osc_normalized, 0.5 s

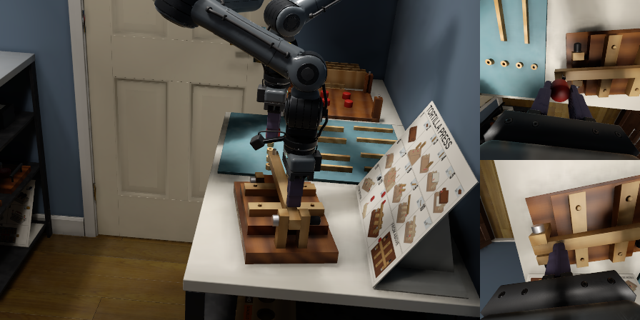R 592 -113 119, 0 0 -100, -89 45 0, 0. L 350 -1 165, -2 1 -100, 75 -66 -2, 35. Base. Camera 1439 -830 759, -74 50 -45, 54 84 5

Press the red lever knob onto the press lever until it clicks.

[0.000, 0.000, 0.000, 0.000, 0.000, 0.000, 1.00, 0.053, 0.015, -0.099, -0.013, -0.013, -0.017, 1.00, 0.000, 0.000, 0.000]
